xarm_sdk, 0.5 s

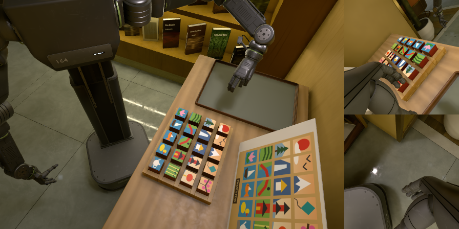R 179 -331 550, -40 68 -61, 43 -45 -78, 81, tips 13 -10 103, 18 89 104, 3 90 105, -11 90 102, -24 88 86. L 304 527 1027, 0 -1 -100, -53 85 -1, 51, tips 13 -7 105, 20 -71 106, 5 -71 105, -8 -34 55, -18 -33 49. Base. Camera 732 49 1608, -53 26 -81, 38 92 4
right.set_servo_cartesian([179.2, -331.0, 549.6, -128.0, -6.3, 35.4])
right.set_gripper_position(850)
right.move_thumb(12.5, -10.4, 103.3)
right.move_index(17.7, 89.0, 104.3)
right.move_middle(3.3, 89.7, 105.3)
right.move_ring(-10.5, 90.0, 102.2)
right.move_little(-23.7, 87.9, 85.7)
left.set_servo_cartesian([304.1, 526.6, 1027.4, -179.6, -0.5, -148.1])
left.set_gripper_position(543)
left.move_thumb(12.5, -7.0, 104.6)
left.move_index(19.7, -71.1, 105.5)
left.move_middle(5.0, -71.0, 105.2)
left.move_ring(-8.4, -33.7, 55.3)
left.move_little(-18.0, -33.5, 48.8)
base.move(0.0, 0.0, 0.0)

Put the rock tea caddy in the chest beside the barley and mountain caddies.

right.set_servo_cartesian([179.3, -331.0, 549.4, -128.0, -6.2, 35.4])
right.move_thumb(12.5, -10.3, 103.3)
right.move_index(17.8, 89.0, 104.3)
right.move_ring(-10.6, 89.9, 102.2)
left.set_servo_cartesian([288.7, 662.1, 1013.2, -180.2, 0.0, -107.9])
left.set_gripper_position(548)
left.move_thumb(12.6, -6.5, 104.6)
left.move_index(19.7, -71.3, 105.5)
left.move_middle(5.0, -71.2, 105.2)
left.move_ring(-8.5, -33.7, 55.5)
left.move_little(-18.0, -33.4, 49.3)
base.move(0.2, 0.0, 0.0)
